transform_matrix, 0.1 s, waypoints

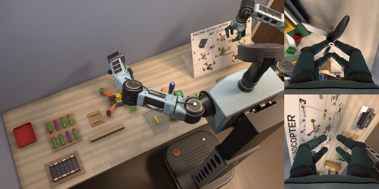R 424 -277 269, 0 0 -100, -96 -27 0, 22, tips 19 -19 131, 19 19 131, -19 19 131, -19 -18 131. L 509 333 73, -18 -29 -94, 86 -50 -1, 8, tips 18 12 131, 19 -13 131, -19 -6 130, -19 6 130. Base. Camera -275 679 1477, 42 -23 -88, -44 -90 3
right matrix: 0.270 -0.963 0.001 0.424 -0.963 -0.270 0.002 -0.277 -0.002 -0.002 -1.000 0.269; gripper: 0.022; thumb: 0.019 -0.019 0.131; index: 0.019 0.019 0.131; middle: -0.019 0.019 0.131; ring: -0.019 -0.018 0.131
left matrix: 0.469 0.865 -0.178 0.509 0.816 -0.502 -0.286 0.333 -0.336 -0.011 -0.942 0.073; gripper: 0.008; thumb: 0.018 0.012 0.131; index: 0.019 -0.013 0.131; middle: -0.019 -0.006 0.130; ring: -0.019 0.006 0.130
base: 0.000 0.000 0.000

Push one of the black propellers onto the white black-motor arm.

right index: 0.019 0.020 0.131; middle: -0.019 0.018 0.131; ring: -0.019 -0.018 0.130
left matrix: 0.473 0.864 -0.176 0.509 0.815 -0.504 -0.285 0.333 -0.335 -0.008 -0.942 0.072; gripper: 0.000; ring: -0.019 0.007 0.130
base: 0.000 -0.001 0.000
